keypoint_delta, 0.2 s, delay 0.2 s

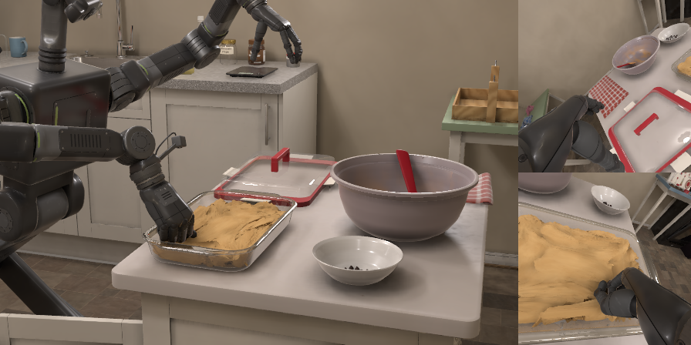R -166 562 1414, 0 95 30, 71 22 -67, 0, tips 37 67 99, 21 42 63, 5 40 63, -10 38 58, -22 37 54. L 37 255 1955, 0 100 0, -89 0 45, 96, tips 15 12 123, 21 -106 124, 4 -106 125, -13 -107 122, -28 -104 102. Base. Camera 573, 0 28 96, 100 0 0

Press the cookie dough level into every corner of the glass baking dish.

R495471487494498507493499507t494497506m500500501r500500501l500500500 L501499495501501501500501501 B500499498
